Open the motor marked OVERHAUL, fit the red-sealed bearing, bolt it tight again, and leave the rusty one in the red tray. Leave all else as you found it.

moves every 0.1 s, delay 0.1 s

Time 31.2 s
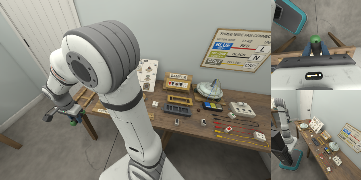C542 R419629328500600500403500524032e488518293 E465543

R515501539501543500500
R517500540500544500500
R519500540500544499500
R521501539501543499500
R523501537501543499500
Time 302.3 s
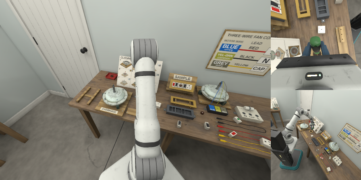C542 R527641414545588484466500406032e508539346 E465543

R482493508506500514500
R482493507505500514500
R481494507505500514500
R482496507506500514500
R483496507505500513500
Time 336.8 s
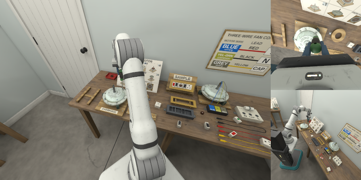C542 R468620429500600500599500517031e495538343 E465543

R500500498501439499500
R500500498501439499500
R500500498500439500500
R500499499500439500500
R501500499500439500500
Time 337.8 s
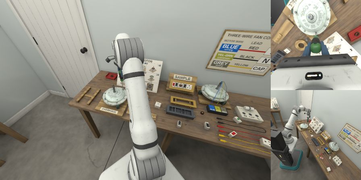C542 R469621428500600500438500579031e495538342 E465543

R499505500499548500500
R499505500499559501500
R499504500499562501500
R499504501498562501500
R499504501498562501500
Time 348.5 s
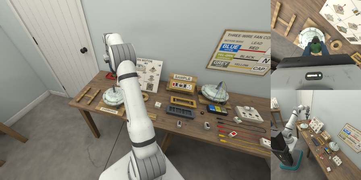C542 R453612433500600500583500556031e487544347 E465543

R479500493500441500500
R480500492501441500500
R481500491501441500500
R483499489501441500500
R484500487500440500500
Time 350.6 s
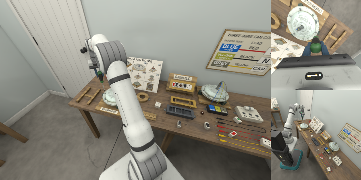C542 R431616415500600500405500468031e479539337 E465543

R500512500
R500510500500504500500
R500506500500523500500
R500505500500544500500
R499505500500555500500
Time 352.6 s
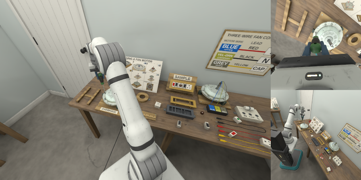C542 R431621416500600501598499522031e478541339 E465543

R500505500499558501500
R500505500499558501500
R500505500500557501500
R500505500500557501500
R500505500500558501500
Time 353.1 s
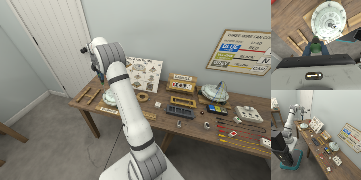C542 R431621416500600500568500426031e478541339 E465543

R500505500500558501500
R500505500500558501500
R500505500500558500500
R500505500500557500500
R500504500500554500500
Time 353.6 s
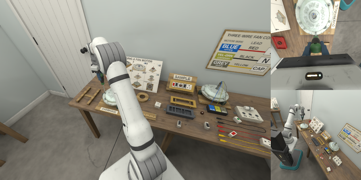C542 R431621416500600500470500405031e478541339 E465543

R500504500500535500500
hold
hold
hold
R500499500
R500495500501496500500
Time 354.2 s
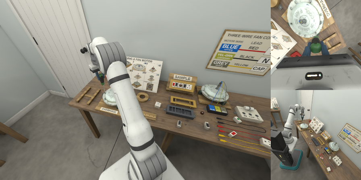C542 R431621416500600500427500431031e478541339 E465543

R500494501501476500500
R500495501501453500500
R500499501500441499500
R500500501500439499500
R500499500500439500500
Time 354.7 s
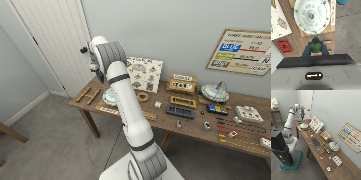C542 R431620416500600500476500403031e478540338 E465543

R500499500500439500500
R499499501500439500500
R499500501500439500500
R499500500500439500500
R500500499500439500500
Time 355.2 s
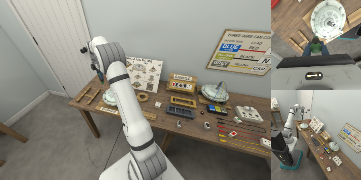C542 R431620416500600500577500436031e478541339 E465543

R499499499501439500500
R499499499501439500500
R499499499500439499500
R500500499500439499500
R500500499500439500500
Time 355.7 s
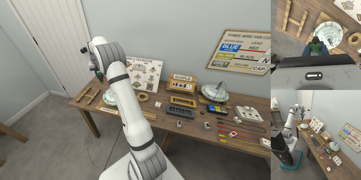C542 R430619416500600500595500531031e478541339 E465543

R500499499500439500500
R500499499501439500500
R500500499501439500500
R501499499500439500500
R501499499500439500500
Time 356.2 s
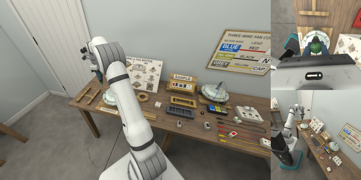C542 R430620416500600500503500600031e478541338 E465543

R501500500501439500500
R501500499501443500500
R501499499500463500500
R500500500500486500500
hold
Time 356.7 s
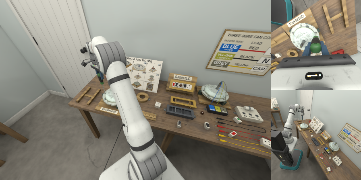C542 R431619415500600500418500558031e478540338 E465543

hold
R500500499500500500500
R500501499
R500505500
R501508500500504500500
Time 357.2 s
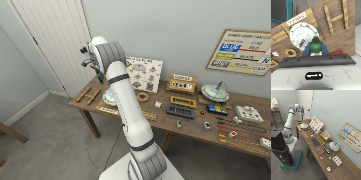C542 R431620415500600500417500556031e478540338 E465543

R500506500500525500500
R500504500499547500500
R499504500499559500500
R500504500499561500500
R500504500499562500500
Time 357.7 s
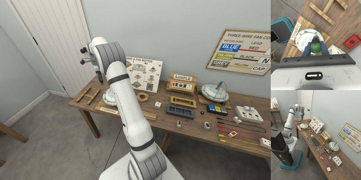C542 R430621416500600501471499596031e478541338 E465543

R500504501498562500500
R500504501498562500500
R500504500499562500500
R500504500499562500500
R500504500499562501500
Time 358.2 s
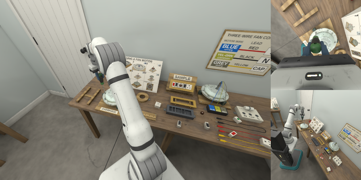C542 R430621416500600501574499568031e478541339 E465543

R501504500499562501500
R501504500499562501500
R500504500499562501500
R500504500499561501500
R500504500499561501500
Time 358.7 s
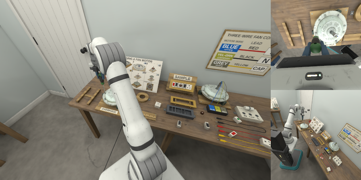C542 R431621416500600500593500463031e478541339 E465543

R500504500500562501500
R500504499500562501500
R500504499500562501500
R500504500500562501500
R500504500500562501500
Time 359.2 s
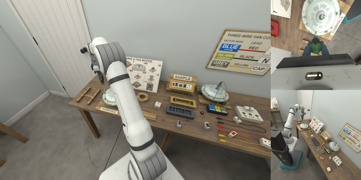C542 R431621416500600500507500400031e478541339 E465543

R500504500500562500500
R500504500500558500500
R500504500500537500500
hold
hold
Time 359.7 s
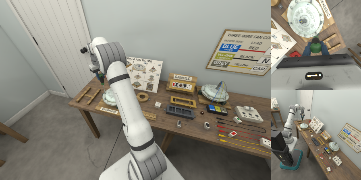C542 R431621416500600500427500431031e478541339 E465543

R500504500500501500500
hold
hold
R500499500
R500494500500496500500
R500493501501475500500
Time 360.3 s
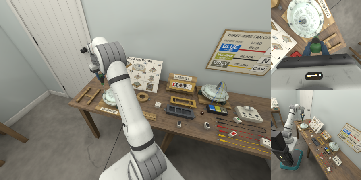C542 R431621416500600500427500432031e478540338 E465543

R500496501501452500500
R500499501500441499500
R500500501500440499500
R499500500500439500500
R499500500500439500500
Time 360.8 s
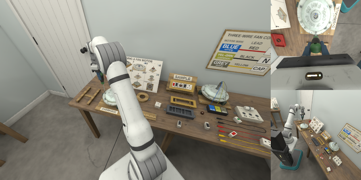C542 R431620416500600500487500401031e478541338 E465543

R499500501500439500500
R500499501500439500500
R500499500500439500500
R499499499501439500500
R499500499501439500500
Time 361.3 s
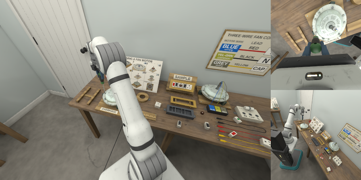C542 R431620416500600500589500454031e478541339 E465543

R499500499500439500500
R500500500500439499500
R500500500500439499500
R500499498500439500500
R500499498500439500500
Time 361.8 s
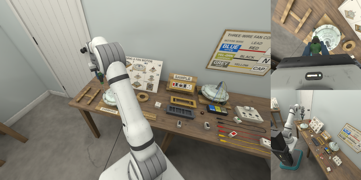C542 R431620416500600500586500551031e478541339 E465543

R500499499501438500500
R500500499501438500500
R501500499500439500500
R501500499500439500500
R501500500501439500500
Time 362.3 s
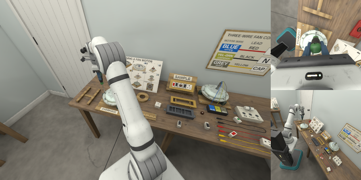C542 R430620416500600500491500600031e478541338 E465543

R501500499501443500500
R501504499500464500500
R500508500500490500500
R499506500500523500500
R500505500499548500500
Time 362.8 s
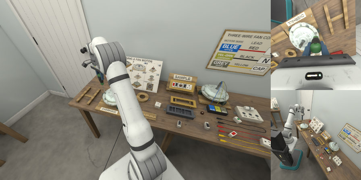C542 R431621416500600500418500558031e478540338 E465543

R500505500499559500500
R500504500499561500500
R499504500499562500500
R499504501498562500500
R500504501498562500500
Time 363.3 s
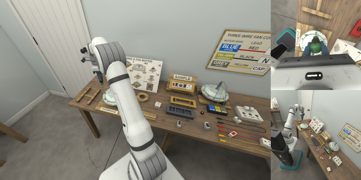C542 R430621416500600501504499600031e478540338 E465543

R500504500499563501500
R500504500499563501500
R500504500499562501500
R500504501498562501500
R500504500499562501500
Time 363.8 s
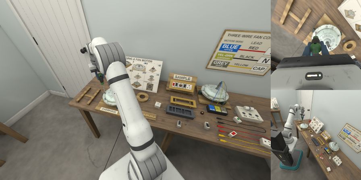C542 R430621416500600501592499540031e478541339 E465543

R500504500499562501500
R500504500499562501500
R501504500499562501500
R501504500500562501500
R500504499500562501500
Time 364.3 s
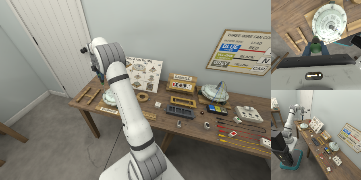C542 R431621417501600500582499443031e478541339 E465543

R500504499500562501500
R500504500500562501500
R500504500500563501500
R500504500500563500500
R499504500500558500500
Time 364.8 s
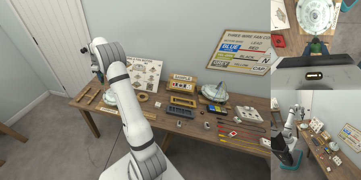C542 R431621416500600500474500404031e478541339 E465543

R500504500500537500500
R500504500
R500504500501503500500
hold
hold
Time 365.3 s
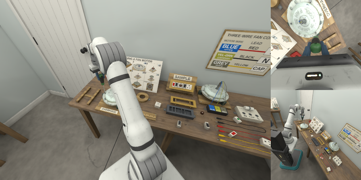C542 R431621416500600500427500431031e478541338 E465543

R500499501
R500494501500497500500
R500493501500476500500
R500496501501453500500
R500499501501441499500
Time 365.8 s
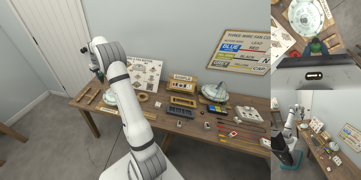C542 R431620416500600500437500422031e479540338 E465543

R500500501500439499500
R500500500500439500500
R500500500500439500500
R499499500500439500500
R499499500500439500500
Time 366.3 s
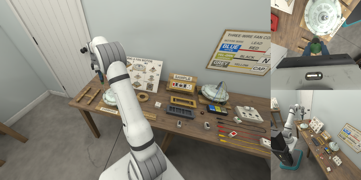C542 R431620416500600500541500409031e478540338 E465543

R499500501500439500500
R499500500501439500500
R499500500501439500500
R499499499500438499500
R500499499500438499500
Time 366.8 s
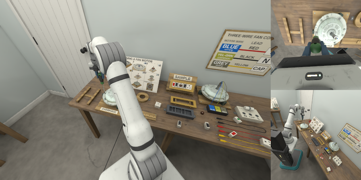C542 R431620416499600500600501497031e478541338 E465543

R500500499500439500500
R500500499500439500500
R500500499501439500500
R500500499501439500500
R500499498501439500500
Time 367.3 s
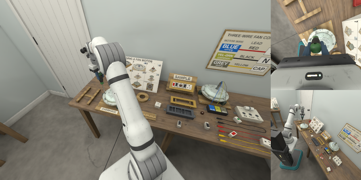C542 R430620416500600500545500589031e478541338 E465543

R501499499500439500500
R501500499500439499500
R501500500501439499500
R501500499501443500500
R501504499500464500500
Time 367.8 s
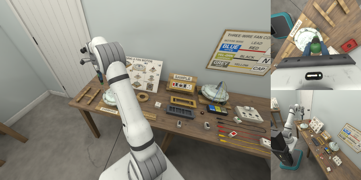C542 R431620415501600500440500580031e478541338 E465543

R501508500500490500500
R499507500500522500500
R499507500499548500500
R499507501499560501500
R499507501499562501500
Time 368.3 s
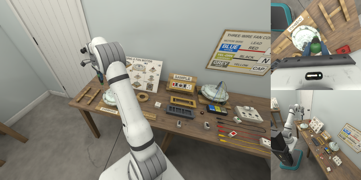C542 R430621416500600500441500581031e478541338 E465543

R499507501499562500500
R499507501499562500500
R500507501499562500500
R500507501500563501500
R500507501499563500500
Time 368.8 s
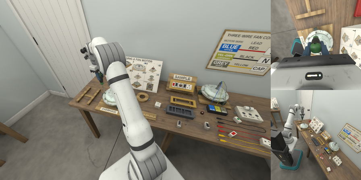C542 R430621416500600500546500589031e478541339 E465543

R500507501499562500500
R501507501499562500500
R501507501499563500500
R501507501499563500500
R501507500499562500500
